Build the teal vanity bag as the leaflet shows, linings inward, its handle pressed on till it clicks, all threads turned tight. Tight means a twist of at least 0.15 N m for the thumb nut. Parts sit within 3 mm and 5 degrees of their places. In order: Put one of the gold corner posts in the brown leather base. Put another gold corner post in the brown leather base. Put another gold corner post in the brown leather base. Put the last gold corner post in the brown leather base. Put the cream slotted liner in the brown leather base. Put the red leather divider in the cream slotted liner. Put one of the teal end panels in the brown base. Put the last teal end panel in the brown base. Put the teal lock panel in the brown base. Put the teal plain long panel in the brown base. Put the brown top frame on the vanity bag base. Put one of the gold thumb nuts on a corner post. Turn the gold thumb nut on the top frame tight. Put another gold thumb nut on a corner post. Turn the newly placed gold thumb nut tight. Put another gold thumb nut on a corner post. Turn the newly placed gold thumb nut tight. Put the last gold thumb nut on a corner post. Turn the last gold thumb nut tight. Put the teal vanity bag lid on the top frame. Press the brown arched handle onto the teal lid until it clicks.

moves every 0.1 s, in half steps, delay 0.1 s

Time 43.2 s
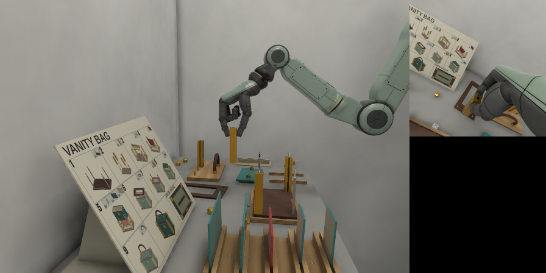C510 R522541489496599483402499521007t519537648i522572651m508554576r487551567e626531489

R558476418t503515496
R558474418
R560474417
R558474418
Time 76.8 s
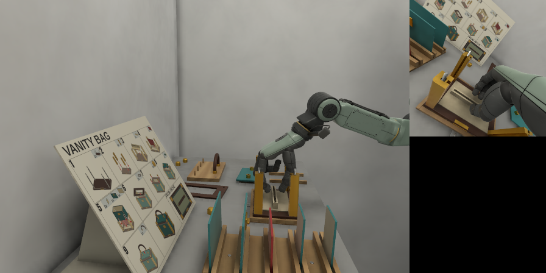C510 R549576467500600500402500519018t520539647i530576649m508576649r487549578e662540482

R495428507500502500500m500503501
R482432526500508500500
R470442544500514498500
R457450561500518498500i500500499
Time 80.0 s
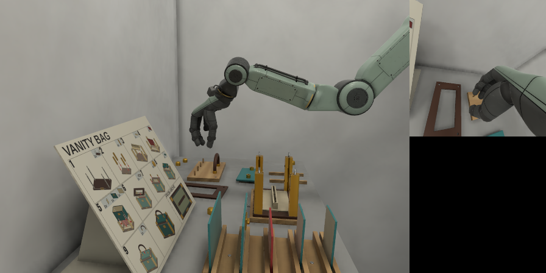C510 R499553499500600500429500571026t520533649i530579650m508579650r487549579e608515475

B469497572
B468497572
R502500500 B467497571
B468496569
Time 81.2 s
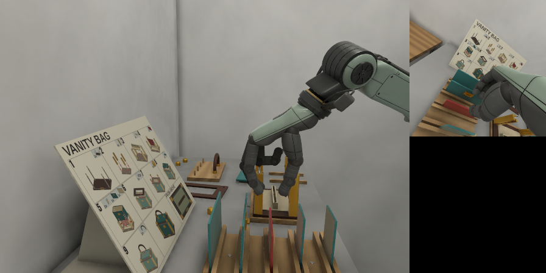C510 R531553395499600500405499532026t520533649i530579650m508579650r487549579e639515423

hold
hold
hold
R501498498
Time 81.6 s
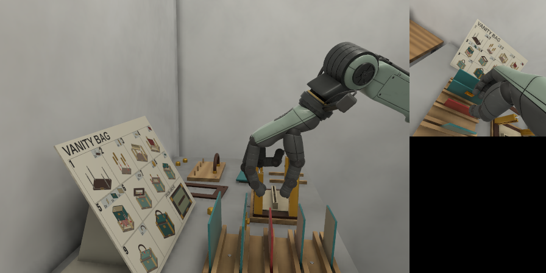C510 R531553396500600500405500532026t520533649i530579650m508579650r487549579e639515423

hold
hold
hold
Rt500499500i500503501m500499500 B500500500
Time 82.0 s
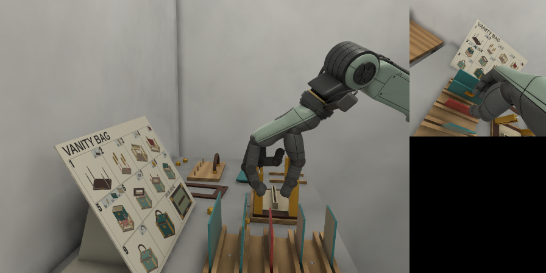C510 R531553396499600500405500532026t520533649i530579650m508579650r487549579e639515423

Rt499490501i499514503m499492495
Rt500476502i496526503m498475472
Rt500463500i492537499m499474451
Rt501468498i493529497m500486456
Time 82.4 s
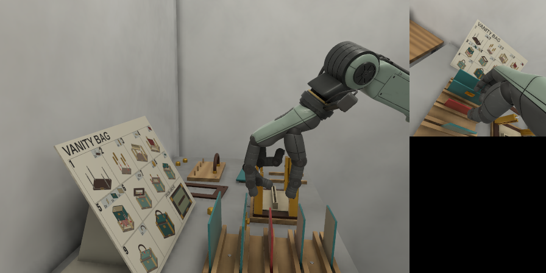C510 R531553396499600500405499532050t519511651i527605653m506554621r487549579e639515423

Rt501480497i493518496m501499471
Rt500488497i496508497m501500487
Rm501499493
hold
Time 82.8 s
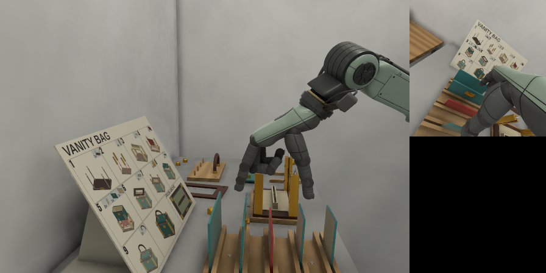C510 R531553396499600500405499532081t520488648i520624648m508552591r487549579e639515423

Ri500501500m500500499
hold
hold
hold
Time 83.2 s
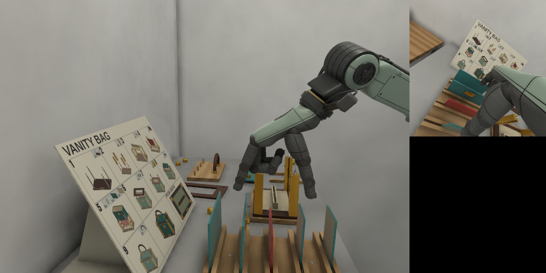C510 R531553396499600500405500532082t519487647i520625648m508552590r487549579e639515423

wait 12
R500498500t500502501i500496501
R500488500t500509502i500491502
R500474500t500513501i500489501
R500454500t500514501i500489501
R498436499t500510500i500490500
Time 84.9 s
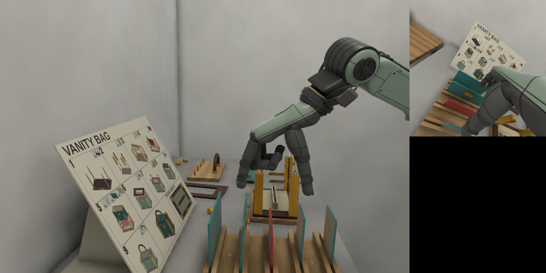C510 R531550396499600500405499532070t519495649i520616650m508552590r487549579e638514423

R490428498t500509500i500490500
R476430495t500510500i500489500
R451438488t500511500i500489500
R431448483t500510500i500489500
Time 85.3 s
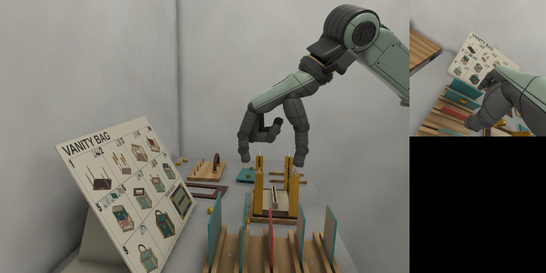C510 R528535395499600500405499532050t519508649i520603650m508552590r487549579e633509421

R424454482t500509500i500489500
R427458481t500509500i500489500
R435460483t500509500i500489500
R444460487t500510500i500489500
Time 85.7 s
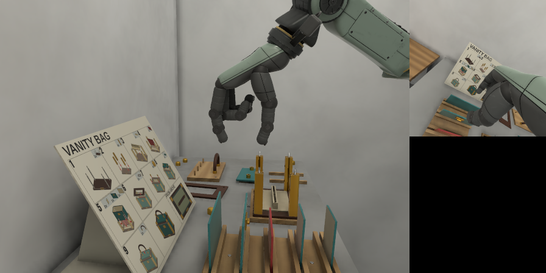C510 R511524391500600500405500531029t519521649i520587650m508552590r487549579e617486416

R450462489t500510500i501489500
R461464493t500511500i501494500
R497468501t500501499i500497499
R529474509t501506498i501492498m500500498r500500499
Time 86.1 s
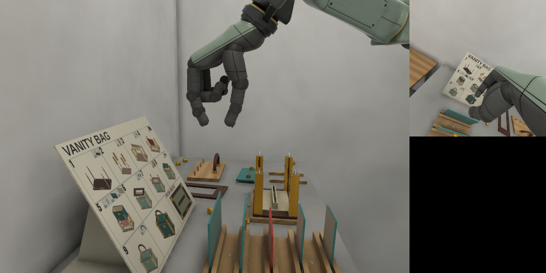C510 R502515389500600500405500532012t519533649i521576650m508552590r487549579e611473415

R543478512t500502500i500498500m500501500r500500501
R553482514
R560494518t500502501m500500501
R567500518t500503499i500496499r500500499
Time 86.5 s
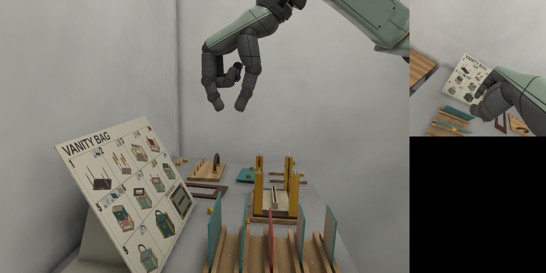C510 R512511391499600500405499532008t520536649i521574650m508553590r487549580e618488416

R573504519t500501500i500499500r500499500
R580510522t500501500i500501500
R563528517
R538550509i500501500
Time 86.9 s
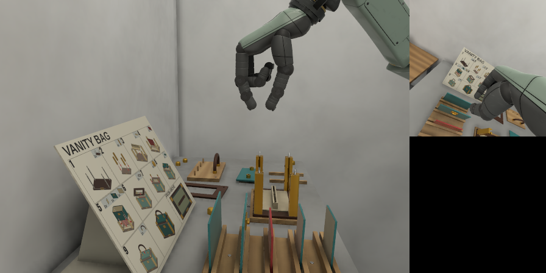C510 R528512396498600500405498532006t520537649i521573650m508552590r487548580e627502419

R515566505
R504572502
R500574500
R500572500
